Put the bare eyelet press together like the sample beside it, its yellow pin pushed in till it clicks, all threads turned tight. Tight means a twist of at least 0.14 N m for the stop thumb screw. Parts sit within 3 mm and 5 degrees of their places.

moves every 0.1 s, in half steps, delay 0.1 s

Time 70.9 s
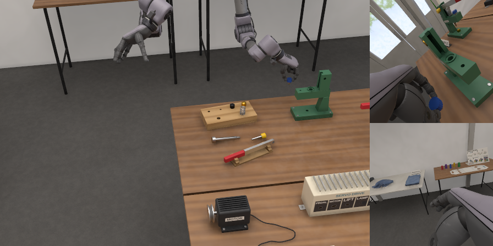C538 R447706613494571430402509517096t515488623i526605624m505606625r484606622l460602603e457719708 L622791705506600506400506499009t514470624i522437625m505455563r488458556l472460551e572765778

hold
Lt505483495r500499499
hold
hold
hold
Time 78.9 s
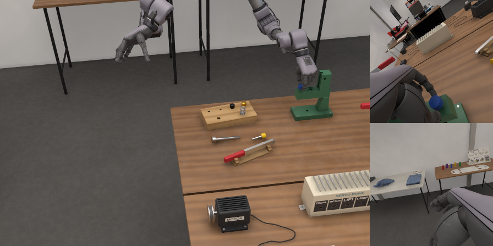C538 R447706614495571430402509517096t515488623i526605624m505606625r484606622l460602603e458719708 L630786681499600500456500590016t514474624i523429626m505456568r489460561l473462555e603756781

L496500501502380498500t501497500i500503500m500500505r500500505l500500504
L496500501502378500500t500494500i499507500r500500503
L494498499502386498500t500495500i499510500l500500501
L496498499502428498500t500496500i499506500
L498498498502478498500t501501500
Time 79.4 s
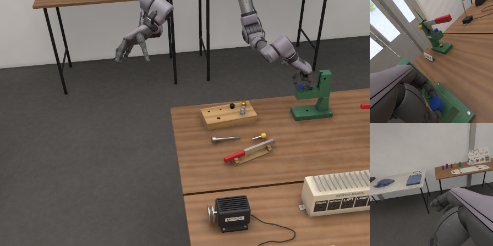C538 R447706613495571430402509517096t515488623i526605624m505606625r484606622l460602603e458719708 L629786681500600499400500508011t514472624i522435626m505456574r489460566l473462560e581758762

L500500500502542500500t501494498i499508497m500500499r500500499l500500499
L502502500502592500500t502487496i499514495m500500497r500500497l500500497
L504502501502616500500t502482495i499519493
L502500500500622500500m500500497r500500497l500500498
L502500500500620500500t501483495m500500497r500500497l500500498
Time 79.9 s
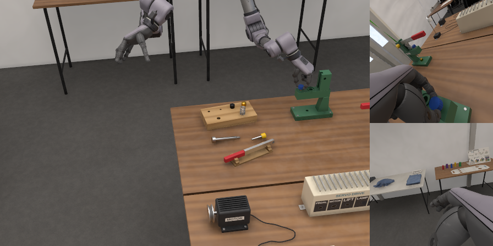C538 R447706613495571430402509517096t515488623i526605624m505606625r484606622l460602603e458719708 L630786681500600501422500563008t515470624i522436626m505456571r489460563l473462557e586760770

L502500500500622502500m500500497r500500497l500500498
L502500498500622502500t502484495m500500497r500500497l500500498
L502500500500622502500
L500500500500620502500m500500497r500499497l500499498
L500500500500614502500
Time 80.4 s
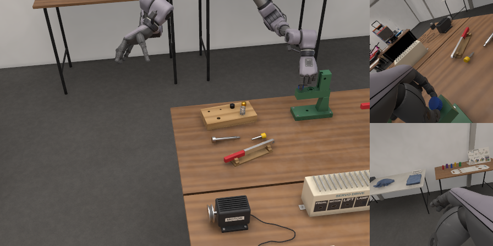C538 R447706613495571430402509517096t515488623i526605624m505606625r484606622l460602603e458719708 L630786680501600501520499598008t514469624i522436626m505456567r489460559l473462554e610750780

L500498500499574504500i498519493m500500497r500499498l500499498
hold
Lm500499498r500499499l500499498
hold
Lt503488497i499515495
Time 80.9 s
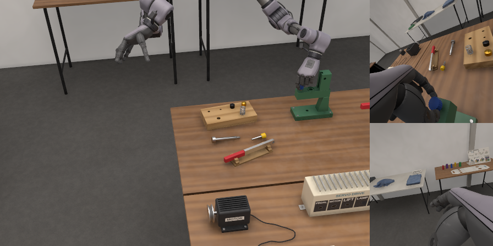C538 R447706613495571430402509517096t515488623i526605624m505606625r484606622l460602603e458719708 L630786680500600500559501580008t513469624i522436626m505455563r488458556l472460551e615744772

Lt501496499i500505499l500500501
L502500502500494500500t500501500i500499500m500501501r500501500l500501501
L503502504502452498500
L503502504502408498500t500501500
L497502507500386500500i500500499
L499500504498382500500t500503500i500499499
